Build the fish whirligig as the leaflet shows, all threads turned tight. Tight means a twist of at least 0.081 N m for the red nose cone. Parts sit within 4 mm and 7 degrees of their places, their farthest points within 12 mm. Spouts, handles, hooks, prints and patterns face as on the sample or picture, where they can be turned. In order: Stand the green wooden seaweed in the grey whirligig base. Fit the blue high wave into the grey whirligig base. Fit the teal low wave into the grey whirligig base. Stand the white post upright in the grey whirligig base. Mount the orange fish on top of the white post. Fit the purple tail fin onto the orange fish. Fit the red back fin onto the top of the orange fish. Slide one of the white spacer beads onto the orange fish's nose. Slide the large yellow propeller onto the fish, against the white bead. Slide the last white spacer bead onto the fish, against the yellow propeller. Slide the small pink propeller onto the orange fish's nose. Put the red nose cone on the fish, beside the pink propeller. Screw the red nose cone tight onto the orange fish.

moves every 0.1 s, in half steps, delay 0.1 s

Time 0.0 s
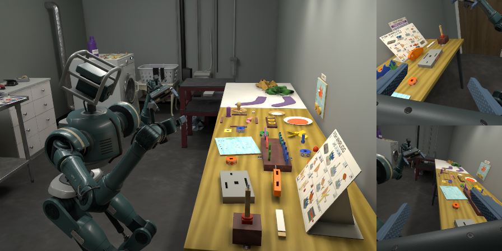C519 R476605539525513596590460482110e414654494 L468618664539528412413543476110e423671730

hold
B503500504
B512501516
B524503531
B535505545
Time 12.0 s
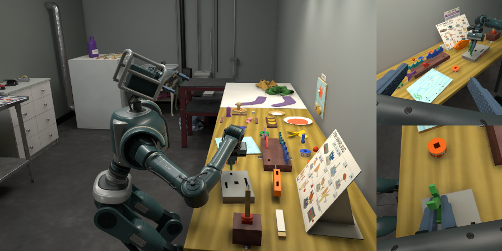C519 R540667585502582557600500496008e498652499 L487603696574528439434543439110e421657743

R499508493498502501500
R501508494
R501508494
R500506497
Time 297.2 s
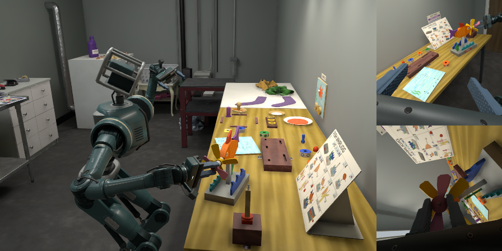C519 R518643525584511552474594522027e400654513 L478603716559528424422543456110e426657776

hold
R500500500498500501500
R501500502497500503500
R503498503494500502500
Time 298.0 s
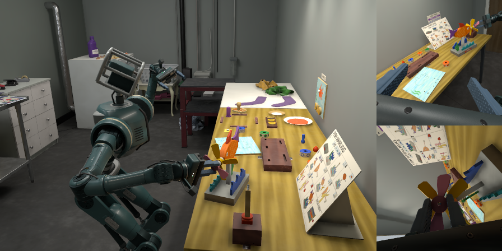C519 R518643526584518551470594516027e400651512 L478603716559528424422543456110e426657776

R505498506
R505498506498498501500
R504496505
hold
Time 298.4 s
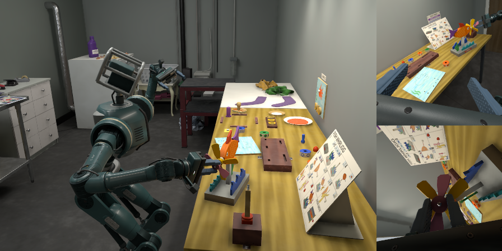C519 R519643527584520551469594513027e401648512 L478603716559528424422543456110e426657776

hold
hold
R498500501500500500519
hold
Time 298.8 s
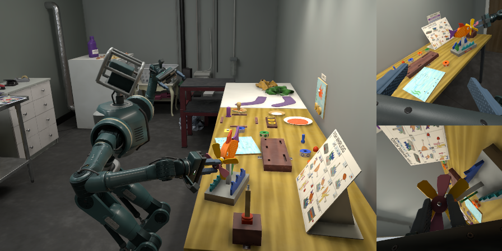C519 R520642528584520551469594513027e401647511 L478603716559528424422543456110e426657776

R500500500
hold
hold
hold
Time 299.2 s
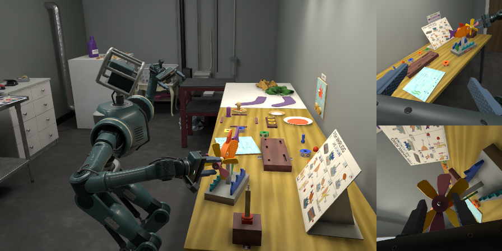C519 R520642528584520551469594513046e401647511 L478603716559528424422543456110e426657776

R499500498
R495498497
R485496491
R474494485
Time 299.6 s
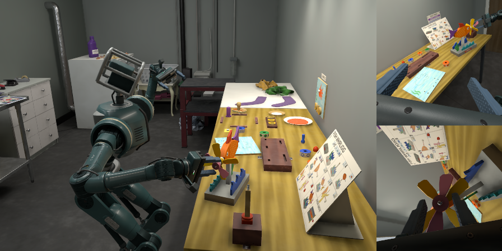C519 R519642527584520551469594513046e401648512 L478603716559528424422543456110e426657776

R465488477500500500497
R460474473
R460458473497500500500
R467440478
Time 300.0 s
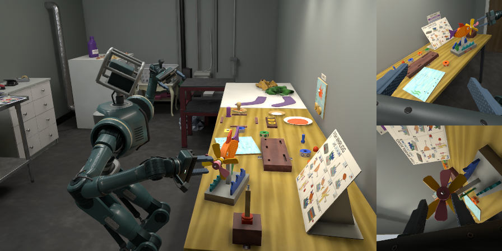C519 R511638522584520551469594513043e398654513 L478603716559528424422543456110e426657776

R474420485497500500500
R481406487494502499500
R485400489492502499500
R483398486490502500500
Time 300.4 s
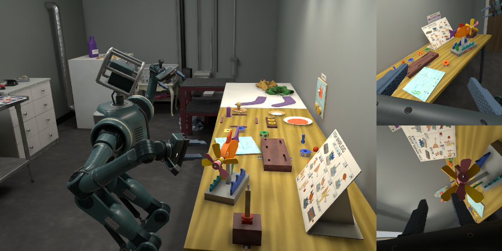C519 R505619518584522549469595510043e399649512 L478603716559528424422543456110e426657776

R479400481487502500500
R474404478483502501500
R467408473478502502500
R459414466476502502500
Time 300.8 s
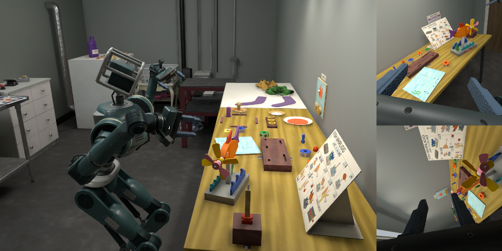C519 R500597514585528545469595499043e402634511 L478603716559528424422543456110e426657776

R454420460473502502500
R450430455468502503500
R446440454466500502500
R442450452464500504500
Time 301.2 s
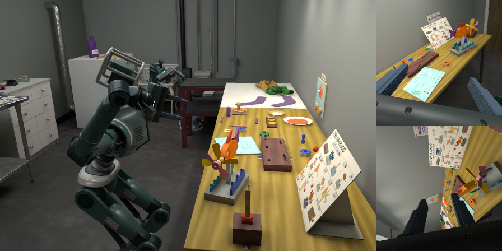C519 R489581505584539537467592479043e403618513 L478603716559528424422543456110e426657776

R442462452464500507500
R444474451464500507500
R445484452467498507500
R452492457472498507500
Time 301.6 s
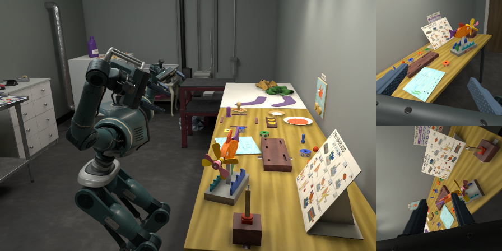C519 R477573494582551526464581454043e403605517 L478603716559528424422543456110e426657776

R461496465477498506500
R472500476483498504500e505488506
R484502487490500503500
R495504494
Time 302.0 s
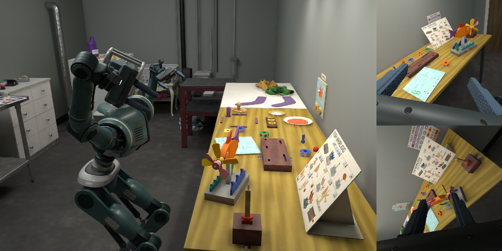C519 R469572488580557519462572442043e403599520 L478603716559528424422543456110e426657776

hold
R502500499
hold
hold
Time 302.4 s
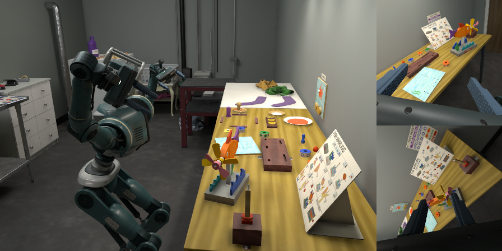C519 R468572487580558518462571441043e403599520 L478603716559528424422543456110e426657776

hold
hold
hold
B500500501
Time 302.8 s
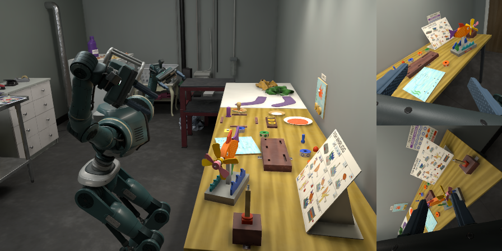C519 R468572487580558518461571441043e403598520 L478603716559528424422543456110e426657776

B503501506
B507503514
B511505523
B515508532
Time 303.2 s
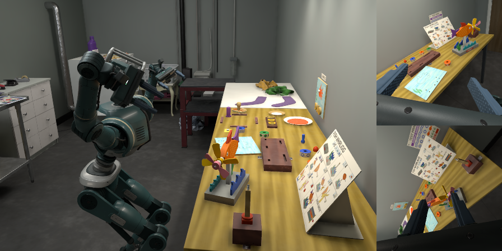C519 R475572490579558520463571440043e407598521 L478603719561528426423543453110e424657777

B519510541
B523511550
B526513557
B529515562
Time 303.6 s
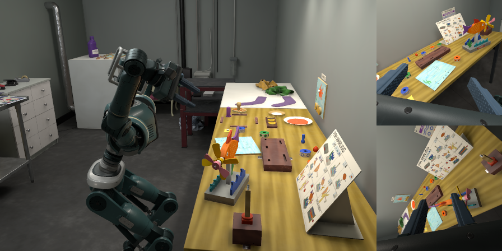C519 R505572505576558531472571436043e431598525 L477603732570528435430543443110e417657782

B531516568
B533517573
B534518576
B535519578
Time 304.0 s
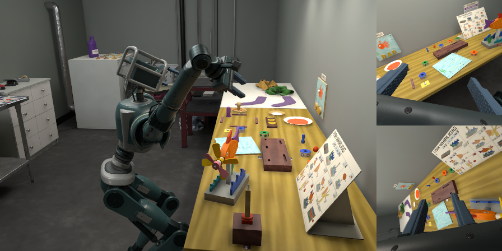C519 R548572535567558546486571431043e470598539 L472603752583528451444543430110e403657787

B536519579
B536519580
B535519578
B534519576
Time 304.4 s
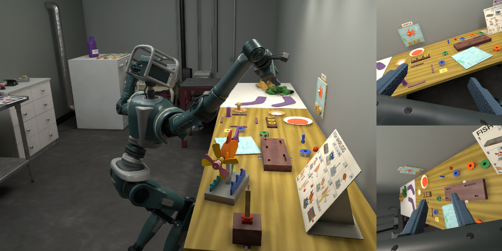C519 R587572581554558561503571430043e510598566 L461603772592528473463543418110e385657790

B533518573
B531516568
B529514563
B526513557
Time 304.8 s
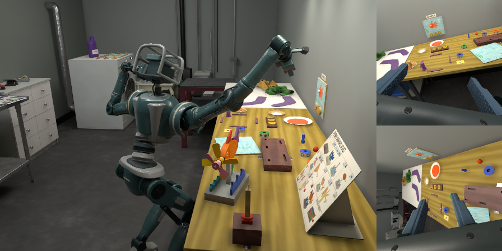C519 R612572629539558571518571432043e541598598 L447603788596528494481543412110e369657789

B523511549
B519510541
B515508533
B511505524
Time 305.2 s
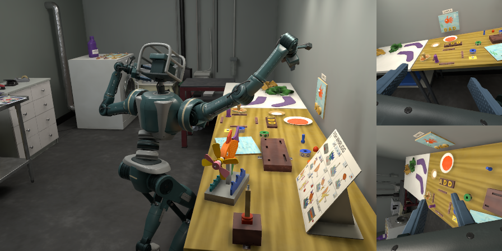C519 R622572663528558576528571435043e557598624 L436603797596528508494543410110e358657786

B507503515
hold
hold
hold
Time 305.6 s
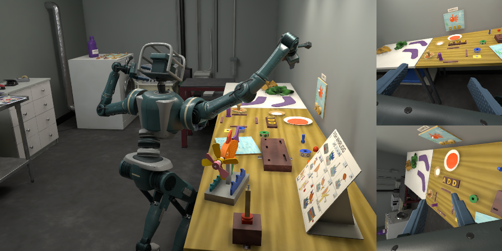C519 R624572672526558577530571437043e562598633 L433603799595528511498543410110e354657784

hold
hold
hold
hold
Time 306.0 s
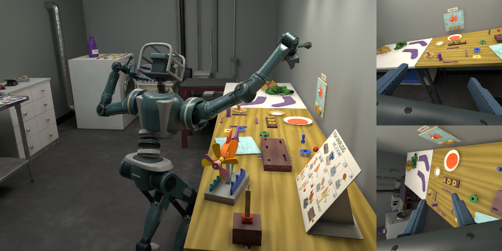C519 R623572672526558577530571437043e562598633 L433603799595528511498543410110e354657785

hold
hold
hold
hold
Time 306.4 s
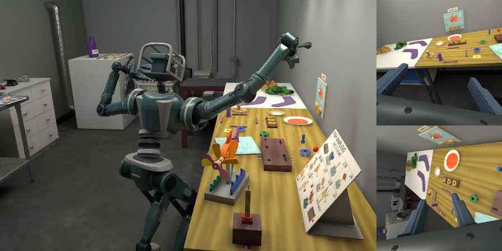C519 R623572672526558577530571437043e562598633 L433603799595528511498543410110e354657785

hold
hold
hold
R504512499499500498500
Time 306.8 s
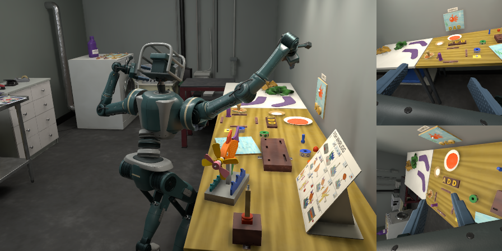C519 R623572672526558577530571437043e562598633 L433603799595528511498543410110e354657785

R512528498495498497500
R522550495489496493500
R528568493487494490500
R535588492483494488500
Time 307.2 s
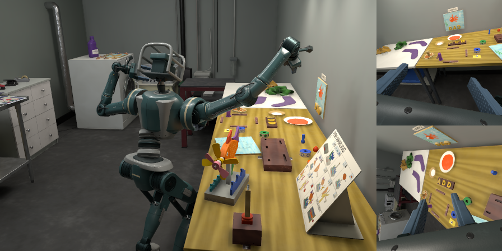C519 R627580671527561574534566433043e563602631 L433603799595528511498543410110e354657785

R540600492481492487500
R542602491480492485500
R542602488479492487500
R544602490479494487500
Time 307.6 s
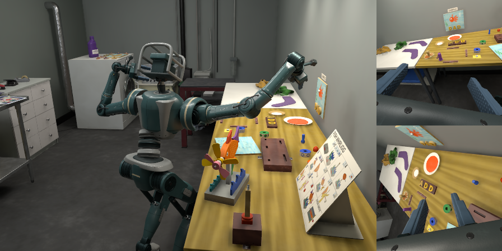C519 R636602669529568567544552427043e566616627 L433603799595528511498543410110e354657785

R544604490480494485500
R544602490480492485500
R544604490479492487500
R542602488479494487500
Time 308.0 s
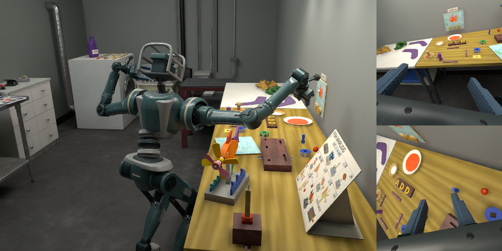C519 R645625667534575557554535423043e569629627 L433603799595528511498543410110e354657785

R542602488480494485500
R544600490480492485500e499538498
R542600491480492488500
R541598490481494487500
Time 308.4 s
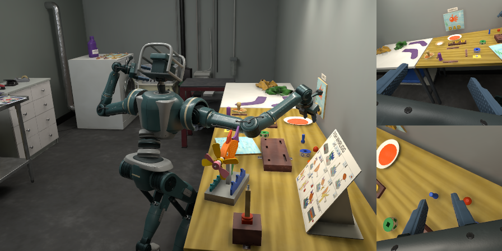C519 R655647664539579547561516422043e569640627 L433603799595528511498543410110e354657785

R536594491484494487500
R529582494487496490500
R520564496489498493500
R510542497495498497500
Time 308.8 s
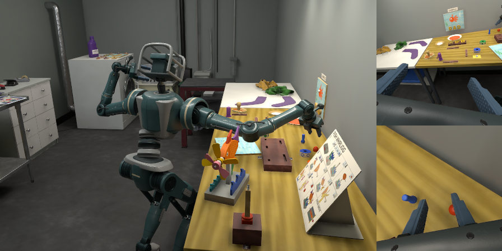C519 R662667663544581539564502424043e568645627 L433603799595528511498543410110e354657785

R504526499
hold
R500502500499500498500
hold
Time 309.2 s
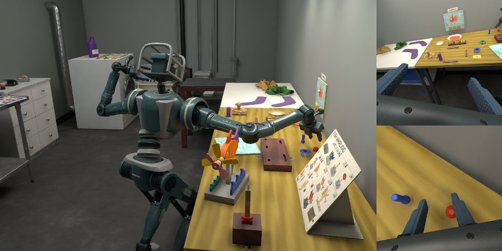C519 R663672662544581538565501424043e568647627 L433603799595528511498543410110e354657785

hold
hold
hold
hold
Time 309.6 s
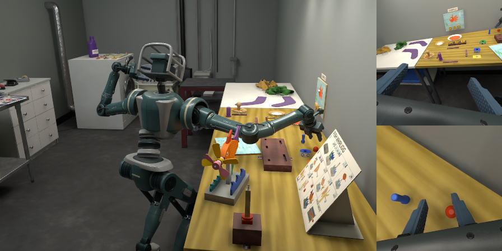C519 R663672662544581538565500424043e568648627 L433603799595528511498543410110e354657785

hold
hold
hold
hold
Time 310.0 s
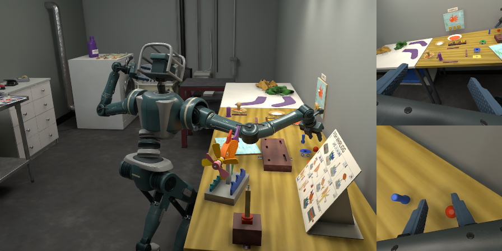C519 R663672662544581538565500424043e568648627 L433603799595528511498543410110e354657785

hold
hold
hold
hold
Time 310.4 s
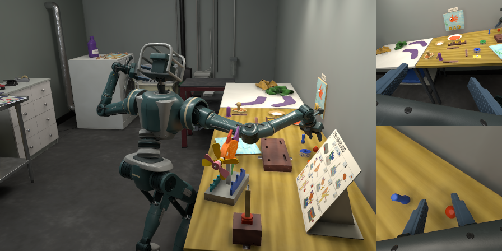C519 R663672662544581538565500424043e568648627 L433603799595528511498543410110e354657785

hold
hold
hold
hold
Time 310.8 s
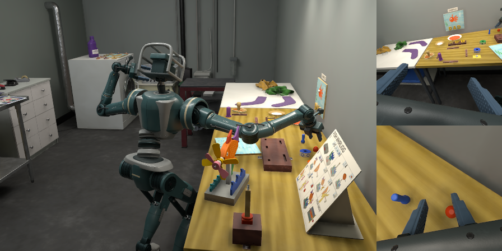C519 R663672662544581538565500424043e568648627 L433603799595528511498543410110e354657785

hold
hold
R502500499
R499502493
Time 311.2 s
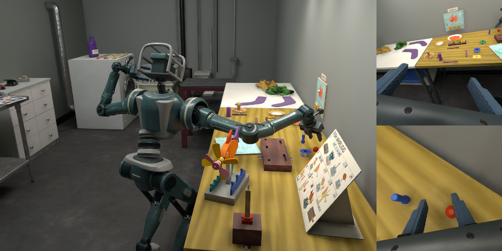C519 R663672662544581538565500424043e568648627 L433603799595528511498543410110e354657785

R499506486
R499516480500500503500
R499526477
R498534481498500501500
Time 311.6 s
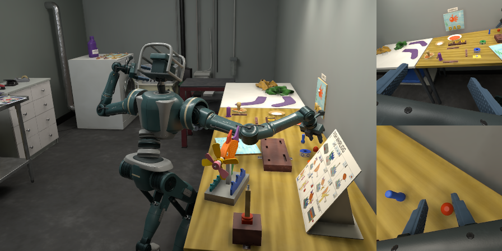C519 R663674659544582538565501424043e568649626 L433603799595528511498543410110e354657785

R499540486
R499536493
R500528497
R500518500
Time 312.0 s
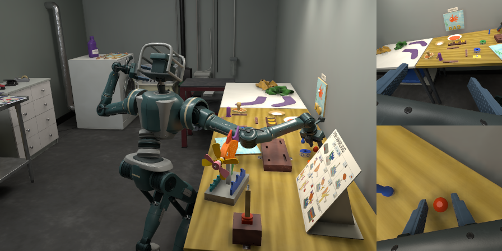C519 R663681656543582538565500424043e566653626 L433603799595528511498543410110e354657785

R500510500
R500504500
hold
hold
